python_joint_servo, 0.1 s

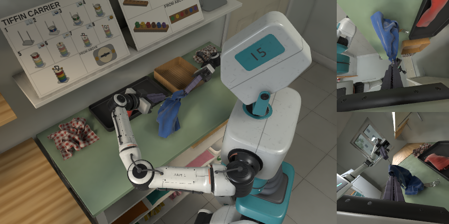R joints 99 85 -122 105 0 55 -61, 417 -216 952, 22 97 -14, 58 -25 -77, 2. L joints 84 24 -75 73 138 -72 -69, 477 -65 1020, -31 -83 -46, 93 -36 2, 3. Torso joints 287. Base. Camera 51 764 1942, 29 -61 -74, -90 -43 0
right.servo_j([1.722, 1.479, -2.132, 1.841, 0.005, 0.962, -1.063])
right.gripper.move(0.002)
left.servo_j([1.473, 0.425, -1.309, 1.266, 2.402, -1.263, -1.207])
left.gripper.move(0.003)
torso.move(0.287)
base.move(0.000, 0.000, 0.000)

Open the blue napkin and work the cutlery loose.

right.servo_j([1.723, 1.461, -2.127, 1.809, -0.003, 0.975, -1.051])
right.gripper.move(0.000)
left.servo_j([1.477, 0.430, -1.307, 1.260, 2.403, -1.272, -1.209])
left.gripper.move(0.000)
